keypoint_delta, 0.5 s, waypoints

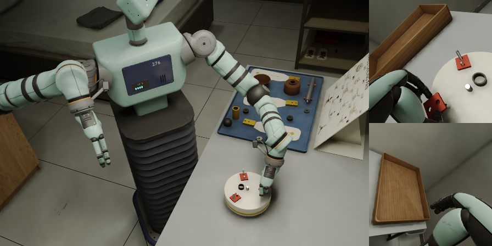R -283 656 637, 0 100 0, 37 0 -93, 81, tips 13 -10 103, 18 89 104, 3 90 105. L 184 1039 759, -2 99 15, 36 -14 92, 16, tips 13 -17 92, 15 -53 92, 6 -38 52. Base. Camera 1938, -6 67 74, 100 10 0

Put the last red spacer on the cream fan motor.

L500506500495502486506498514t499496497i501509496m500500500 B500500500
